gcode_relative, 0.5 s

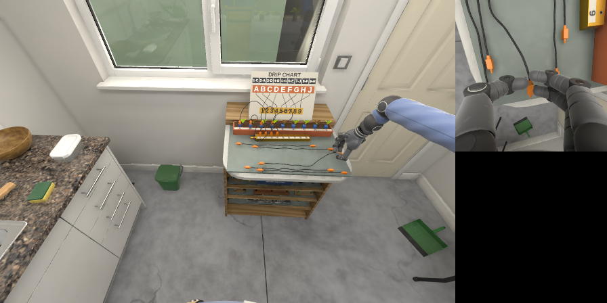R 885 -595 911, 19 16 -97, 97 -20 16, 3, tips 0 -16 158, 15 6 160, -15 14 160. Base. Camera 138 -8 1711, 68 2 -73, 2 -100 -1

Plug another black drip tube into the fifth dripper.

G91 G1 X60.3 Y69.0 Z46.4 A24.1 B-14.0 C-25.0 S0.0
M100 (thumb) 0.0 5.7 -2.9
M100 (index) 0.0 -3.5 -2.2
M100 (middle) 0.0 -4.4 -1.6
